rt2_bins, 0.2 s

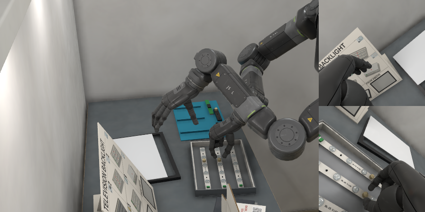R 393 -79 833, 4 -2 -100, 100 -6 4, 7, tips 16 32 123, 16 64 125, 7 45 64, -10 42 56, -22 41 51. L 554 64 1053, 0 0 -100, -100 0 0, 96, tips 15 12 123, 21 -106 124, 4 -106 125, -13 -107 122, -28 -104 102. Base. Camera 685 1439 1827, -5 -89 -46, -99 9 -5

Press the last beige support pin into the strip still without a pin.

0 128 128 141 128 128 128 233 128 127 128 128 128 128 128 127 132 128 127 131 128 127 131 128 128 128 128 128 128 0 128 128 128 128 128 128 128 128 128 128 128 128 128 128 128 128 128 128
